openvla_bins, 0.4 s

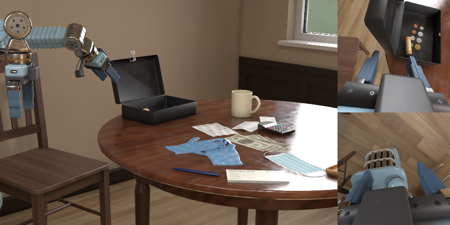R -393 -11 1448, -1 97 24, -7 24 -97, 94. L -220 -130 1999, 46 57 68, 75 16 -65, 60. Camera 508, 1 -97 -24

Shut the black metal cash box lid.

128 128 128 128 128 128 255 115 121 141 129 131 128 162
